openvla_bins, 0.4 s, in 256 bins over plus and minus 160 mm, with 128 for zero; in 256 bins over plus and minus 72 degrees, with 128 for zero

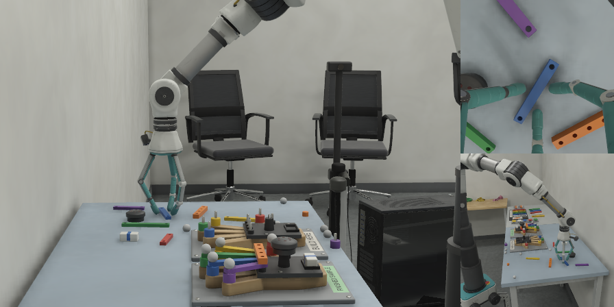R -162 141 1883, 0 99 16, 96 -4 26, 36, tips 0 -25 200, 21 12 199, -21 13 199. Base. Camera 458, 0 -99 -16

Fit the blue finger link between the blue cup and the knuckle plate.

128 128 129 128 128 128 41 128 132 128 125 125 128 131 125 128 128 128 128
